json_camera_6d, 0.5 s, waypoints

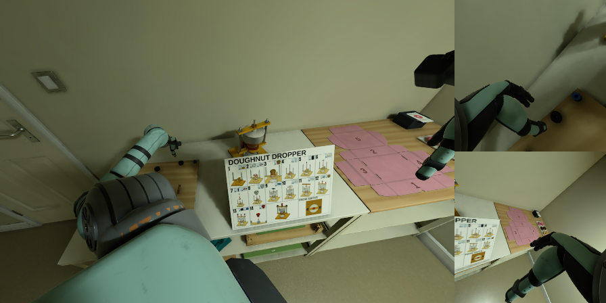R 308 7 226, 4 72 69, 79 -45 42, 81, tips 13 -10 103, 18 89 104, 3 90 105. L -270 -2 790, 4 72 69, 11 68 -72, 42, tips 13 -12 105, 17 -67 106, 3 -66 105. Base. Head 52 41. Camera 655, -4 -73 -69
{"right": {"position": [0.308, 0.007, 0.226], "rotation": [-0.612, -0.525, 0.591, 0.789, -0.447, 0.421], "gripper": 0.081, "thumb": [0.013, -0.010, 0.103], "index": [0.018, 0.089, 0.104], "middle": [0.003, 0.090, 0.105]}, "left": {"position": [-0.270, -0.002, 0.790], "rotation": [0.993, -0.105, 0.048, 0.107, 0.684, -0.722], "gripper": 0.042, "thumb": [0.013, -0.012, 0.105], "index": [0.017, -0.067, 0.106], "middle": [0.003, -0.066, 0.105]}, "base": [0.000, 0.000, 0.000], "head": [0.910, 0.723]}

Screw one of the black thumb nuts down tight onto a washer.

{"right": {"position": [0.307, 0.007, 0.226], "rotation": [-0.612, -0.524, 0.592, 0.789, -0.447, 0.421], "gripper": 0.081, "thumb": [0.013, -0.010, 0.103], "index": [0.018, 0.089, 0.104], "middle": [0.003, 0.090, 0.105]}, "left": {"position": [-0.394, 0.072, 0.825], "rotation": [0.994, -0.100, 0.050, 0.105, 0.681, -0.724], "gripper": 0.042, "thumb": [0.013, -0.012, 0.105], "index": [0.017, -0.067, 0.106], "middle": [0.003, -0.066, 0.105]}, "base": [0.000, 0.000, 0.000], "head": [0.910, 0.723]}
